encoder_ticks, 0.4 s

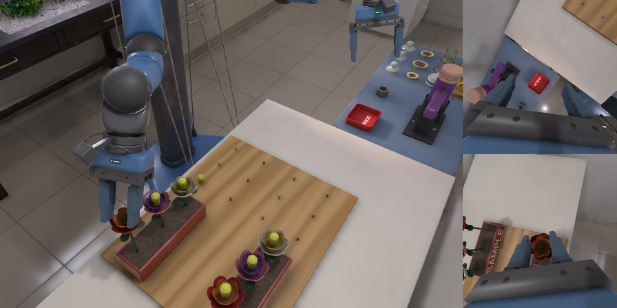R joints 47 21 95 -11 -86 -161, 440 -668 196, 20 -49 -85, -93 -37 -1, 39. L joints -17 33 91 0 -106 131, 631 42 254, 29 -10 -95, -89 -40 -23, 94. Torso joints 742. Base. Camera 807 -846 711, -41 58 -71, 81 58 0
2588,2287,3128,1928,1072,214,39,1852,2419,3088,2054,838,3533,94,742,0,0,2048

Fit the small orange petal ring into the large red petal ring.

2587,2285,3124,1928,1077,215,54,1852,2419,3088,2054,838,3533,94,742,0,0,2048
